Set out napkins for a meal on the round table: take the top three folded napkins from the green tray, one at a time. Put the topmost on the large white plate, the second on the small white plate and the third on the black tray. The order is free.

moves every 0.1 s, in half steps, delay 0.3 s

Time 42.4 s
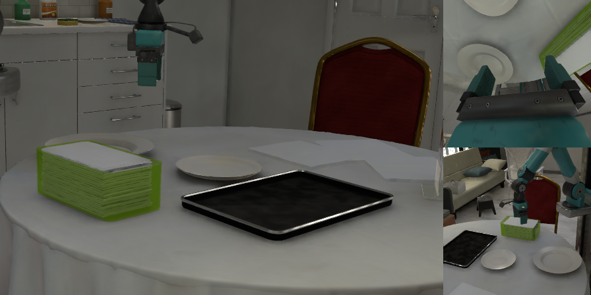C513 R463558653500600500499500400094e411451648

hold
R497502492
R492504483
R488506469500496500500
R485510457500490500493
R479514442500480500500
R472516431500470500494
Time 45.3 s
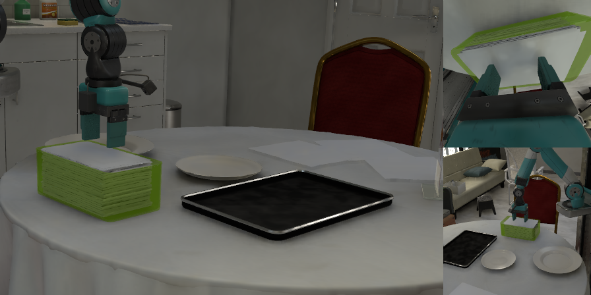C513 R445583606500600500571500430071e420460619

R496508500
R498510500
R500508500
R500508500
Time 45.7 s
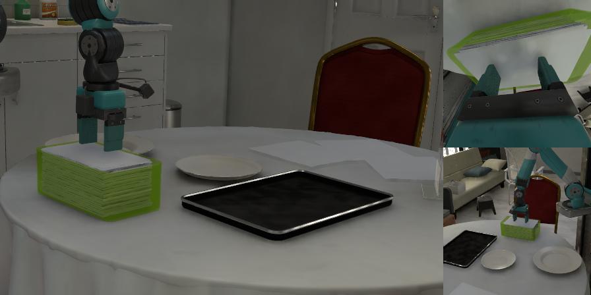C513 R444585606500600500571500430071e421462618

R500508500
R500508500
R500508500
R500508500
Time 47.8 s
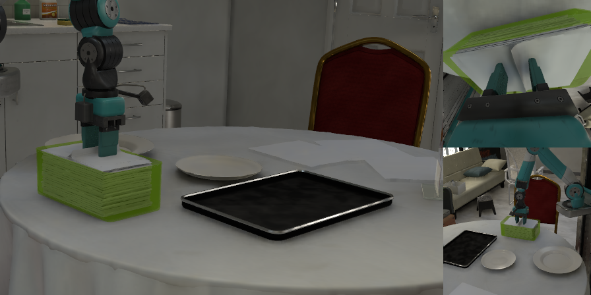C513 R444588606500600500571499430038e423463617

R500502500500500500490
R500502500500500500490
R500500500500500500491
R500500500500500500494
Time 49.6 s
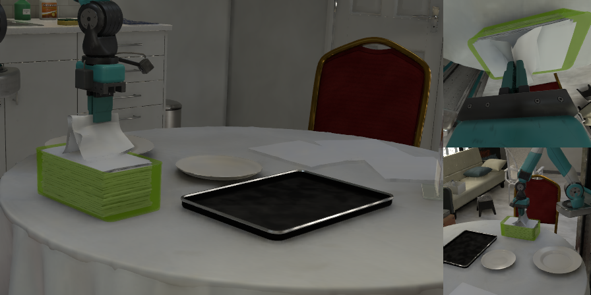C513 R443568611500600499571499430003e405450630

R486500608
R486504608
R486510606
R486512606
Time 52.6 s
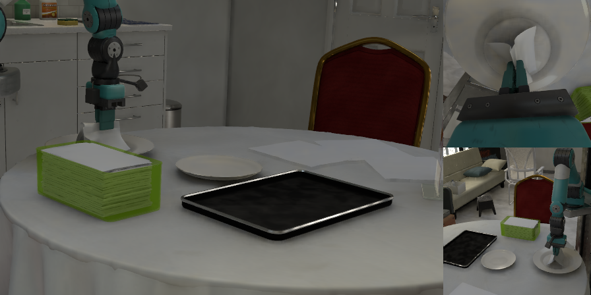C513 R431599702500600500572500430003e420474691

R500520500
R500512500
hold
hold
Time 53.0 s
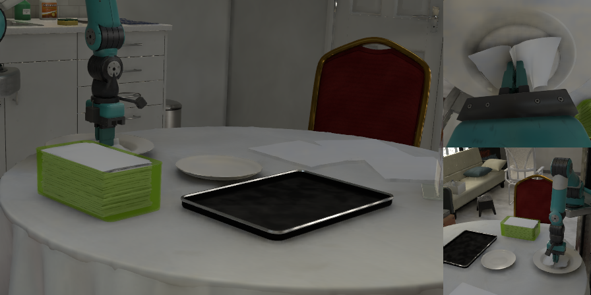C513 R431608702500600500572500430003e424481695

hold
hold
R500502500500500500511
R500502500500500500532
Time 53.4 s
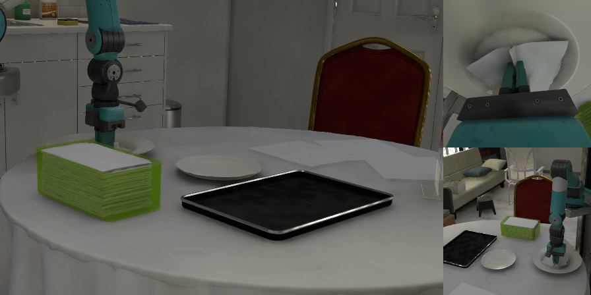C513 R431609702500600501572500430003e424482695

R500502500
R500502500500500500532
hold
hold
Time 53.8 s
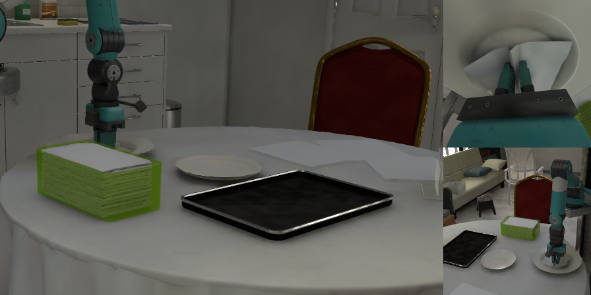C513 R431609702500600500572500430034e425482695

hold
hold
hold
hold
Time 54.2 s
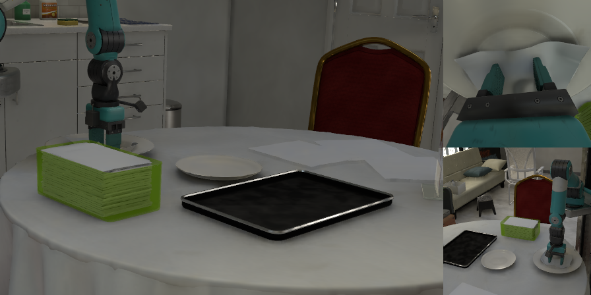C513 R431609702500600500572500430056e425482695

R500488498
R501472494
R502454486
R503442475500500500503
R504434451500500500503
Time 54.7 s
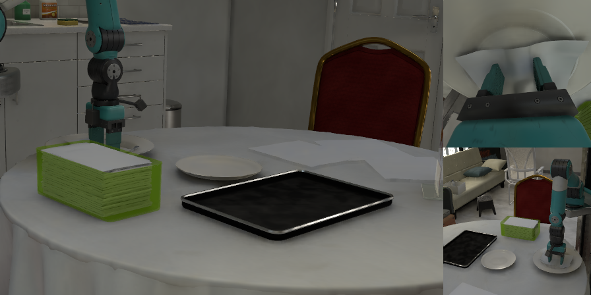C513 R431607701500600500572500430056e424479693

R506434431500500500506
R509440416
R510446410498500500504
R509450406
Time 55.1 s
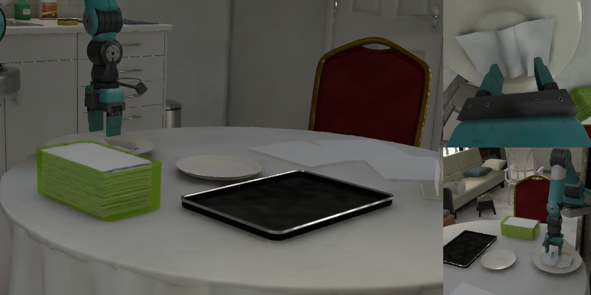C513 R433594691500600501572500430063e420467682

R509454406500502500505
R509462404
R511468398498500502504
R511478400
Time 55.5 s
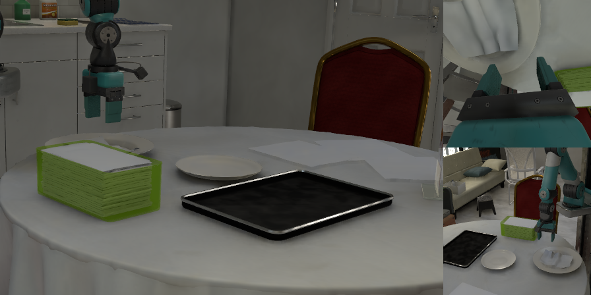C513 R435583672500600501571500430072e417457664

R512486394498500500504
R510494396
R510498394
R510500392
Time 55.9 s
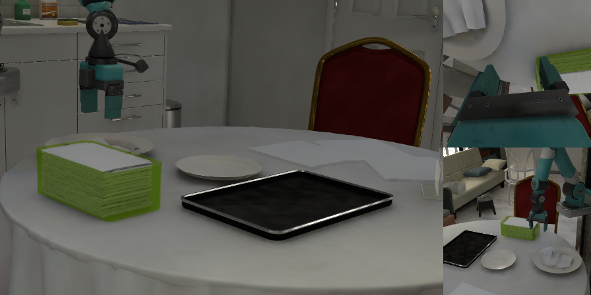C513 R437577650500600500571500430080e414453648

R510500392
R510500396
R512502394
R511508400
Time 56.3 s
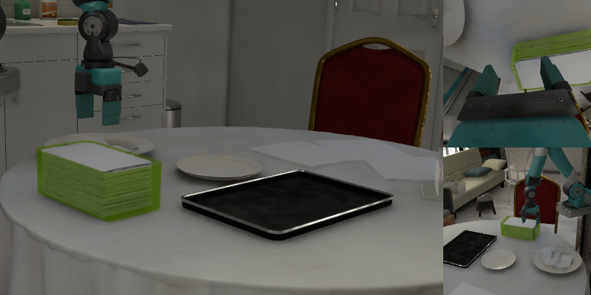C513 R439577628500600500571500430080e414453634

R508516411
R506530433
R505538457
R504534479
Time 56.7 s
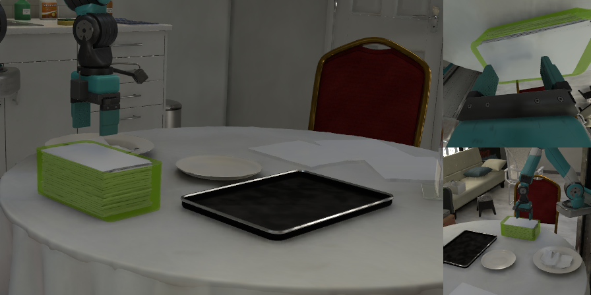C513 R441579607500600500571500430080e415457621

R501524492
R500512500
hold
hold
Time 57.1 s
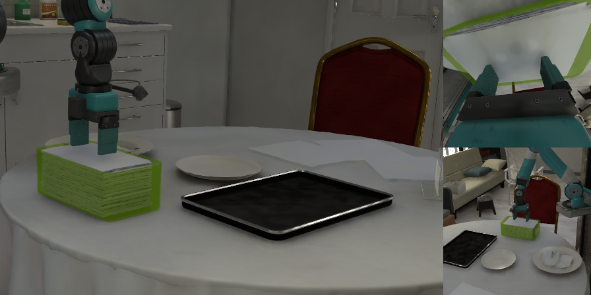C513 R442586601500600500571500430080e419462614

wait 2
R500502500
R500506500
R500508500
R500508500502500500500
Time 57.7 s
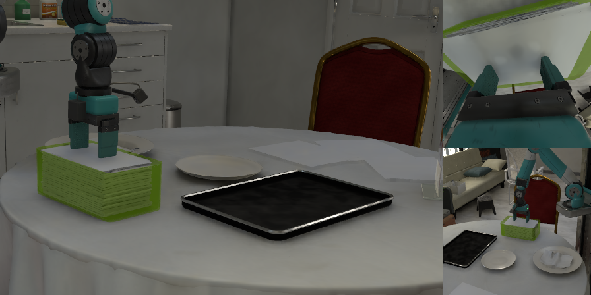C513 R442586601500600500571500430080e420462614

R500508500
R500508500
R500510500
R500498500
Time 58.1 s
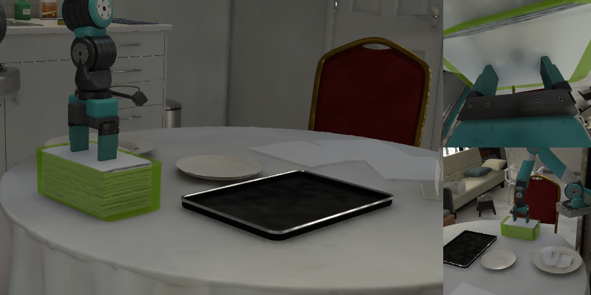C513 R442588601500600501571500430080e421464613

hold
hold
hold
hold
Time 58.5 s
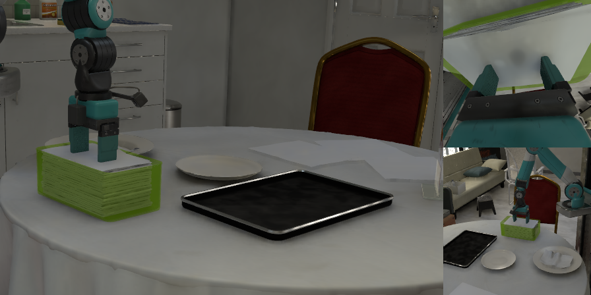C513 R442588601500600500571500430080e421464613

hold
R500502500500500500490
R500502500500500500490
R500500500500500500490
R500500500500500500490
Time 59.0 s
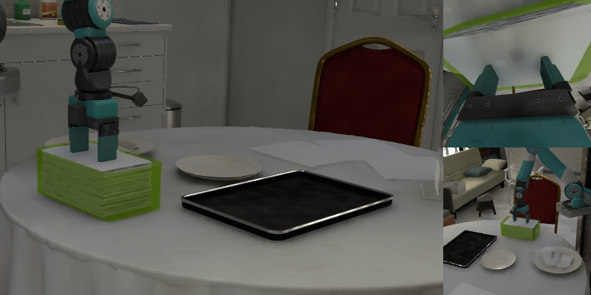C513 R442588601500600500571500430080e421464613

R500502500500500500490
R500502500500500500490
R500500500500500500490
R500500500500500500490
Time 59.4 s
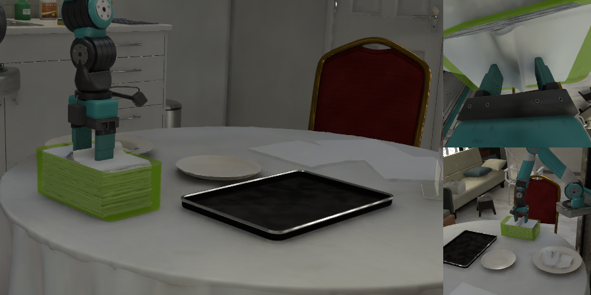C513 R442588601500600500571500430059e421464613

R500502500500500500490
R500502500500500500490
R500500500500500500490
R500500500500500500490
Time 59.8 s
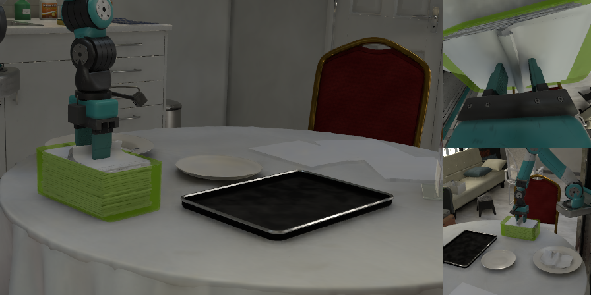C513 R442588601500600500571500430040e421464613

R500502502500500500490
R500502502500500500490
R500500500500500500490
R500500500500500500494
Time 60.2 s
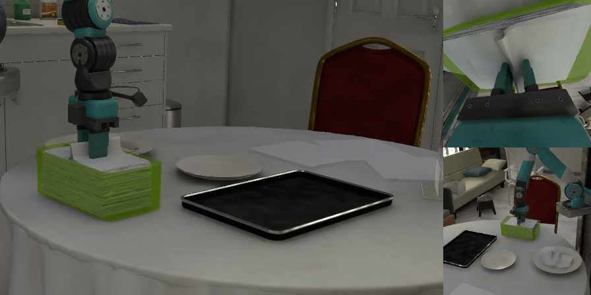C513 R442588601500600500571500430020e421464613

R500500500500500500495
hold
hold
hold
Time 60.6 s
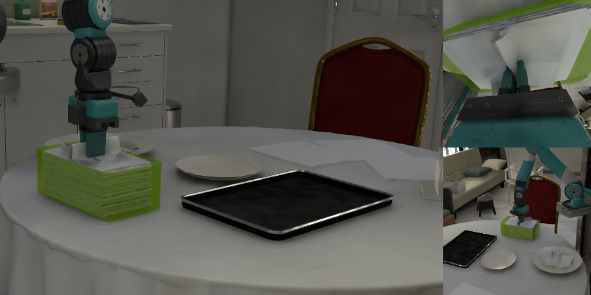C513 R442588601500600500571500430005e421464613

R500502500500502500513
R500500500
R500490500
R500480500
R500474500
